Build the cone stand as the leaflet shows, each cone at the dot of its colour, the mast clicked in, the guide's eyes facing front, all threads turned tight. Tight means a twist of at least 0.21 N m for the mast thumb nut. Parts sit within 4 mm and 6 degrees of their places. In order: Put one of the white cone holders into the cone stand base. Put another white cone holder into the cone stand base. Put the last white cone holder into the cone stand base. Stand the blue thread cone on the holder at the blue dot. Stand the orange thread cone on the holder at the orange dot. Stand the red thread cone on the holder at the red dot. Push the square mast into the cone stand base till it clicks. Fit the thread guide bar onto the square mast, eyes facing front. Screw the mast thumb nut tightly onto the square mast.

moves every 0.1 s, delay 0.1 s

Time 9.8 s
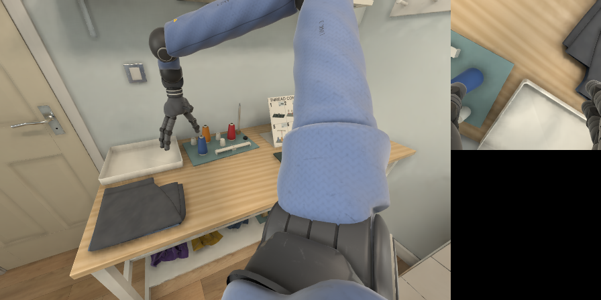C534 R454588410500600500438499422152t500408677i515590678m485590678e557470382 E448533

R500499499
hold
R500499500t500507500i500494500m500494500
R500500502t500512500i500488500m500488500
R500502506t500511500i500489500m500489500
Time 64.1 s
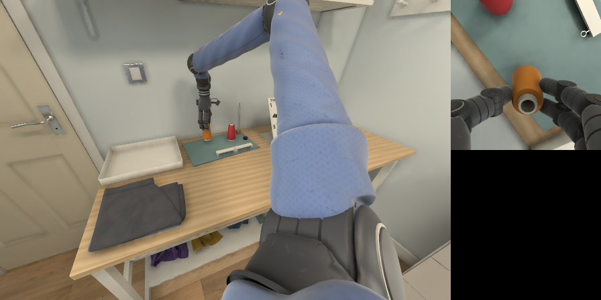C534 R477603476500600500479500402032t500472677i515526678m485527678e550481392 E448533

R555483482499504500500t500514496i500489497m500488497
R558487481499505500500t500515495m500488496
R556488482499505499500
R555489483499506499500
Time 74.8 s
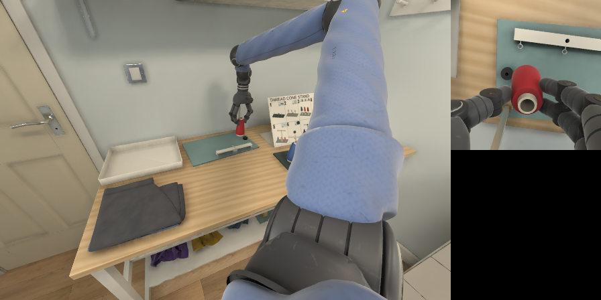C534 R530597476499600500411499454033t500471676i515526678m485527678e588481380 E448533

R546486478e532497479
R548487478e530496478
R548487478e528495477
R551485477e528494474
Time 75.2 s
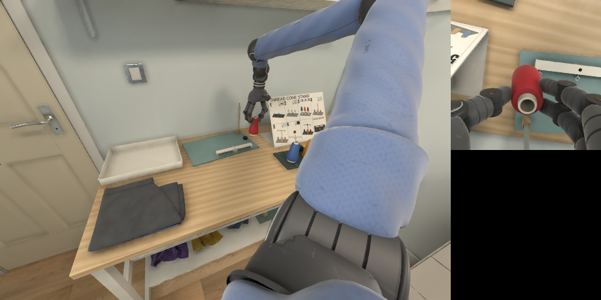C534 R550592468499600500411499454033t500471676i515526678m485527678e604479369 E448533

R555484476e527493472
R559486477e525492471
R561487480e522492472
R561488483e518494475
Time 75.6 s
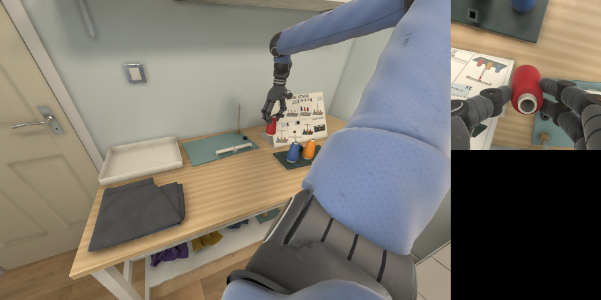C534 R574587459499600501411499454033t500471676i515526678m485527678e616475354 E448533

R563489485e514494477
R562490486500500500500e512495479
R562489486
R562491484
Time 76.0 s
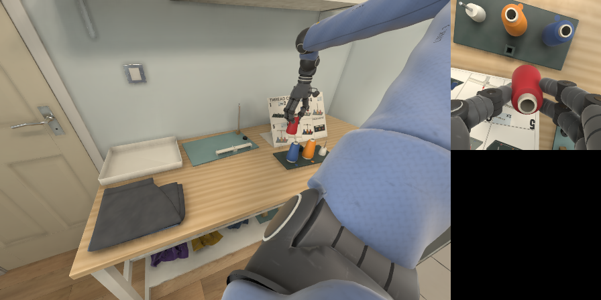C534 R601583453498600501411499454033t500471676i515526678m485527678e623472342 E448533

R562494482
R559499480
R556503478
R545507480
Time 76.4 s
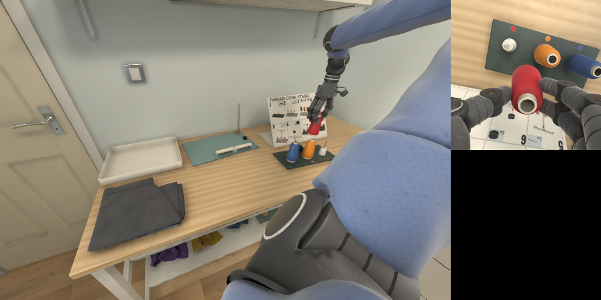C533 R627582445498600501411499454033t500471676i515526678m485527678e629471332 E448533

R531508485
R516506492
R505502497
hold
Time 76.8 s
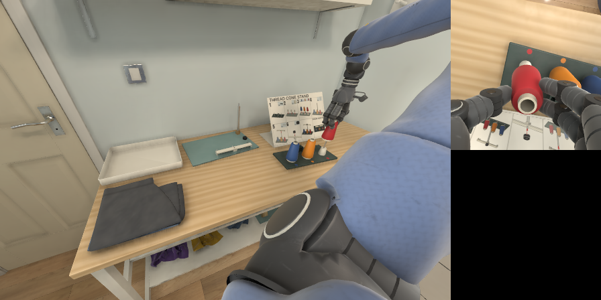C533 R639586440498600501411499454033t500471676i515526678m485527678e631472329 E448533

hold
hold
hold
R498499500
hold
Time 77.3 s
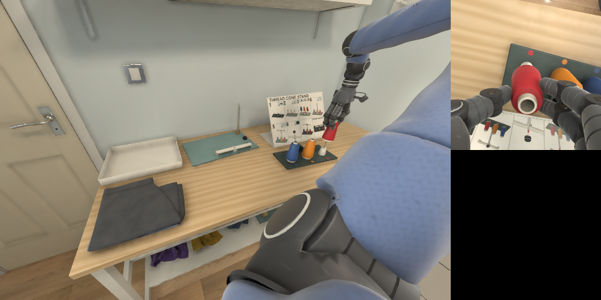C533 R639586440499600501411499454033t500471676i515526678m485527678e631472330 E448533

hold
hold
R499506499499500500500
R498517499499500499500
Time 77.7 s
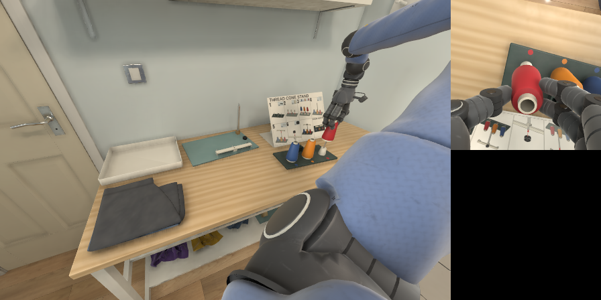C533 R638586441499600500411499454033t500471676i515526678m485527678e631473330 E448533

R498529500499500499500
R499536499
R500536498
R499530499
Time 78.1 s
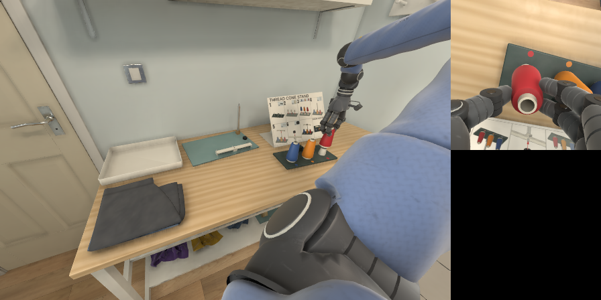C534 R638600441500600499411499454033t500471676i515526678m485527678e635479334 E448533

R499521498
R499512499
R499504499
R499500499
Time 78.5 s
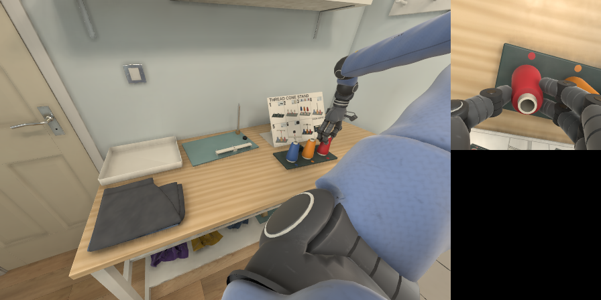C534 R638609441500600499411499454033t500471676i515526678m485527678e637483335 E448533

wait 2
R500498499t500507498i500494498m500494498
Rt500499500i500499500m500499500
R500497499t500498500i500501500m500502500
Rt500498500i500503500m500503500
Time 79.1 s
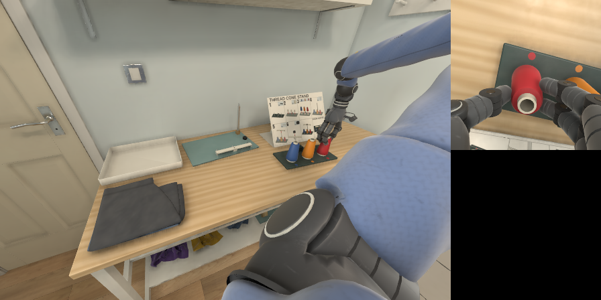C533 R638609441500600499411499454036t500469677i515527678m485528678e637483335 E448533

R499497499t500497500i500504500m500504500
R499495499t500493500i500509500m500508500
R498487501t500493500i500509500m500508500
R495479503
